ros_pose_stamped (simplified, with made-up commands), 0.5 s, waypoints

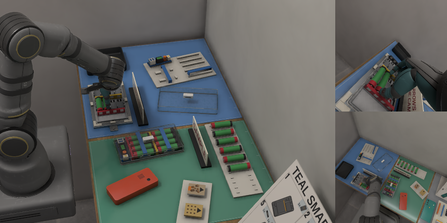R 302 242 40, 0 2 -100, -1 100 2, 28, tips 12 11 104, 13 67 105, 5 37 62. Base. Camera 223 -973 1043, 16 74 -66, 98 -21 1
pose: {position: {x: 0.3018, y: 0.2425, z: 0.0396}, orientation: {x: -0.003, y: 1.000, z: 0.012, w: 0.001}}
gripper: {position: 0.0280}
thumb: {thumb_x: 0.0124, thumb_y: 0.0112, thumb_z: 0.1042}
index: {index_x: 0.0127, index_y: 0.0669, index_z: 0.1046}
middle: {middle_x: 0.0055, middle_y: 0.0366, middle_z: 0.0624}
base: {forward: 0.0000, left: 0.0000, turn_left: 0.000}

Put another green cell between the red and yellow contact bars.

pose: {position: {x: 0.3457, y: 0.1972, z: 0.0889}, orientation: {x: 0.109, y: 0.994, z: 0.001, w: 0.000}}
gripper: {position: 0.0480}
thumb: {thumb_x: 0.0126, thumb_y: -0.0026, thumb_z: 0.1043}
index: {index_x: 0.0126, index_y: 0.0811, index_z: 0.1054}
middle: {middle_x: 0.0050, middle_y: 0.0366, middle_z: 0.0625}
